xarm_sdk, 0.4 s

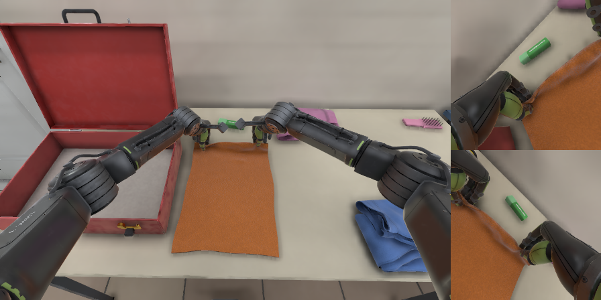R 641 -113 56, 1 0 -100, 99 14 1, 0, tips 14 39 124, 22 53 126, 3 53 126, -13 47 122, -28 49 110. L 668 78 16, -1 0 -100, -98 18 1, 10, tips 14 -28 124, 21 -52 126, 4 -54 125, -13 -55 122, -28 -57 109. Base. Head 0 48. Camera 103 0 610, 67 0 -74, 0 -100 0
right.set_servo_cartesian([640.9, -112.7, 55.9, 179.4, -0.1, 97.9])
right.set_gripper_position(0)
right.move_thumb(14.1, 39.0, 124.2)
right.move_index(21.6, 53.0, 126.1)
right.move_middle(3.3, 53.2, 126.0)
right.move_ring(-12.8, 46.7, 122.0)
right.move_little(-28.1, 48.6, 109.6)
left.set_servo_cartesian([667.6, 77.5, 15.6, 179.2, 0.0, -100.2])
left.set_gripper_position(86)
left.move_thumb(14.0, -28.0, 124.1)
left.move_index(20.9, -51.8, 125.5)
left.move_middle(3.8, -53.6, 125.1)
left.move_ring(-12.6, -54.8, 122.0)
left.move_little(-28.1, -56.6, 109.5)
base.move(0.0, 0.0, 0.0)
head.move(0.1, 47.9)

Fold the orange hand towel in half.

right.set_servo_cartesian([640.9, -112.7, 56.0, 179.4, -0.1, 97.9])
right.move_thumb(21.6, 81.4, 98.9)
right.move_index(18.5, 27.4, 112.9)
right.move_middle(4.9, 39.1, 118.3)
right.move_ring(-12.8, 46.7, 122.1)
right.move_little(-28.0, 48.6, 109.6)
left.set_servo_cartesian([664.2, 78.1, 10.1, 179.2, 0.0, -100.1])
left.set_gripper_position(0)
left.move_thumb(15.9, -41.3, 121.1)
left.move_index(20.1, -43.2, 122.6)
left.move_middle(4.7, -47.4, 123.6)
left.move_ring(-12.6, -46.9, 122.1)
left.move_little(-28.0, -48.6, 109.5)
